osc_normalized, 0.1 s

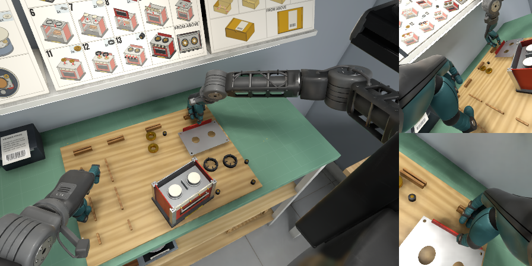R 622 -176 62, -20 3 -98, 97 -10 -20, 21, tips 15 29 124, 24 64 125, 6 65 125, -10 40 66. L 436 247 212, 20 -17 -96, -74 62 -26, 32, tips 15 -14 108, 15 -79 109, 6 -43 74, -10 -40 66. Base. Camera 113 222 798, 48 -39 -79, -55 -83 9

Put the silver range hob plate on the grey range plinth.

[-0.012, 0.000, -0.039, 0.000, 0.000, 0.000, 0.57, 0.000, 0.000, 0.000, 0.000, 0.000, 0.000, 0.000, 0.000, 0.000, 0.000, 0.000, 0.000, 0.000, 0.000, 0.000, 0.000, 0.000, 0.000, 0.32, 0.000, 0.000, 0.000, 0.000, 0.000, 0.000, 0.000, 0.000, 0.000, 0.000, 0.000, 0.000, 0.000, 0.000, 0.000]
